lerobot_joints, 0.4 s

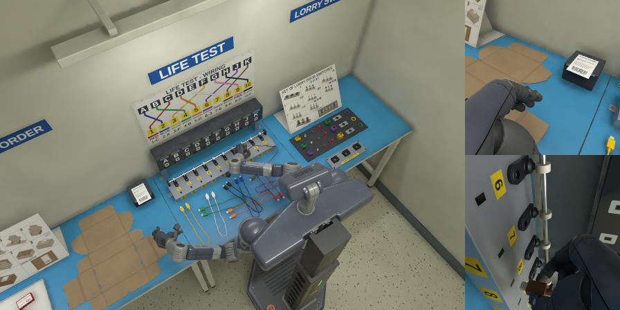R joints -10 56 -57 44 -16 -89 32, 636 -111 83, 0 -79 -62, 100 0 0, 4, tips 15 34 124, 16 60 125, 7 45 63, -10 43 56, -22 41 51. L joints 49 24 19 103 35 -94 8, 408 501 180, 49 -42 -77, -65 -76 0, 96, tips 15 12 123, 21 -106 124, 4 -106 125, -13 -107 122, -28 -104 102. Torso joints 598. Base. Camera -347 503 1855, 48 -25 -84, -52 -85 -5
{"right_j1.pos": -10.1, "right_j2.pos": 55.6, "right_j3.pos": -57.3, "right_j4.pos": 43.7, "right_j5.pos": -16.2, "right_j6.pos": -88.8, "right_j7.pos": 31.7, "right_grip.pos": 4, "right_thumb_x.pos": 15.0, "right_thumb_y.pos": 33.9, "right_thumb_z.pos": 123.8, "right_index_x.pos": 15.5, "right_index_y.pos": 60.4, "right_index_z.pos": 125.1, "right_middle_x.pos": 6.6, "right_middle_y.pos": 45.1, "right_middle_z.pos": 63.2, "right_ring_x.pos": -10.0, "right_ring_y.pos": 43.0, "right_ring_z.pos": 55.7, "right_little_x.pos": -21.8, "right_little_y.pos": 41.4, "right_little_z.pos": 51.1, "left_j1.pos": 48.9, "left_j2.pos": 24.4, "left_j3.pos": 19.2, "left_j4.pos": 103.5, "left_j5.pos": 35.2, "left_j6.pos": -94.2, "left_j7.pos": 8.3, "left_grip.pos": 100, "left_thumb_x.pos": 15.0, "left_thumb_y.pos": 12.0, "left_thumb_z.pos": 123.1, "left_index_x.pos": 21.1, "left_index_y.pos": -105.7, "left_index_z.pos": 124.2, "left_middle_x.pos": 4.0, "left_middle_y.pos": -106.2, "left_middle_z.pos": 125.3, "left_ring_x.pos": -12.6, "left_ring_y.pos": -106.9, "left_ring_z.pos": 121.5, "left_little_x.pos": -28.2, "left_little_y.pos": -104.4, "left_little_z.pos": 102.2, "t1.pos": 598.1, "forward.pos": 0.0, "left.pos": 0.0, "turn_left.pos": 0.0}

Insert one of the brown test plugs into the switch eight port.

{"right_j1.pos": -8.7, "right_j2.pos": 54.0, "right_j3.pos": -57.2, "right_j4.pos": 45.6, "right_j5.pos": -16.6, "right_j6.pos": -87.4, "right_j7.pos": 33.3, "right_grip.pos": 0, "right_thumb_x.pos": 16.7, "right_thumb_y.pos": 48.7, "right_thumb_z.pos": 118.4, "right_index_x.pos": 18.5, "right_index_y.pos": 44.4, "right_index_z.pos": 119.1, "right_middle_x.pos": 6.5, "right_middle_y.pos": 45.1, "right_middle_z.pos": 63.1, "right_ring_x.pos": -10.2, "right_ring_y.pos": 43.3, "right_ring_z.pos": 55.4, "right_little_x.pos": -21.2, "right_little_y.pos": 40.6, "right_little_z.pos": 51.2, "left_j1.pos": 48.9, "left_j2.pos": 24.4, "left_j3.pos": 19.2, "left_j4.pos": 103.4, "left_j5.pos": 35.2, "left_j6.pos": -94.2, "left_j7.pos": 8.2, "left_grip.pos": 100, "left_thumb_x.pos": 15.0, "left_thumb_y.pos": 12.0, "left_thumb_z.pos": 123.1, "left_index_x.pos": 21.1, "left_index_y.pos": -105.7, "left_index_z.pos": 124.2, "left_middle_x.pos": 4.0, "left_middle_y.pos": -106.2, "left_middle_z.pos": 125.3, "left_ring_x.pos": -12.6, "left_ring_y.pos": -106.9, "left_ring_z.pos": 121.5, "left_little_x.pos": -28.2, "left_little_y.pos": -104.4, "left_little_z.pos": 102.2, "t1.pos": 598.2, "forward.pos": 0.0, "left.pos": 0.0, "turn_left.pos": 0.0}
